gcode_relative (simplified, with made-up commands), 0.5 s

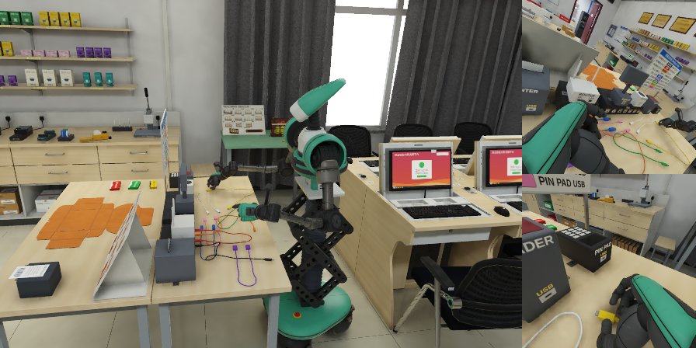R 534 -420 17, 49 16 -86, 32 -95 0, 13, tips 17 27 107, 17 67 108, 6 43 74, -10 40 66, -21 39 60. L 397 288 217, -14 -90 -40, -99 15 1, 72, tips 15 12 123, 15 -106 124, 6 -44 74, -10 -40 67, -21 -39 60. Base. Camera 615 1775 934, -17 -92 -35, -98 17 3

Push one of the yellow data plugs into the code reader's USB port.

T1 G91 G1 X0.4 Y0.2 Z-6.4 A0.0 B0.0 C1.5 S12.8
